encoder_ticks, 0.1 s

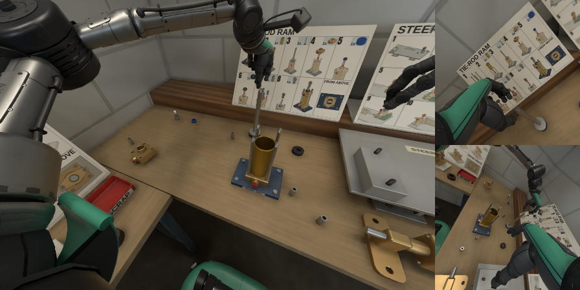R joints 100 63 -57 108 115 -87 -19, 442 -184 1121, 1 0 -100, 34 94 0, 96, tips 15 -12 123, 24 105 124, 6 106 125, -10 40 66, -22 39 60. L joints 126 37 -105 90 77 -61 52, 644 111 1061, 13 -2 -99, -99 11 -13, 32, tips 15 -23 124, 24 -70 125, 6 -71 125, -10 -40 66, -22 -39 60. Torso joints 205. Base. Head 24 36. Camera 154 36 1255, 63 33 -71, 40 -91 -7
3189,2769,1405,3273,3351,1059,1831,96,15,-12,123,24,105,124,6,106,125,-10,40,66,-22,39,60,3479,2473,856,3072,2924,1358,2643,32,15,-23,124,24,-70,125,6,-71,125,-10,-40,66,-22,-39,60,205,0,0,2048,2322,2458

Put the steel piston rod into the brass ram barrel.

3189,2768,1405,3273,3351,1059,1831,96,15,-12,123,24,105,124,5,106,125,-10,40,67,-21,39,60,3467,2476,850,3083,2906,1368,2658,32,15,-23,124,24,-70,125,6,-71,125,-10,-41,65,-21,-39,59,205,0,0,2048,2322,2458
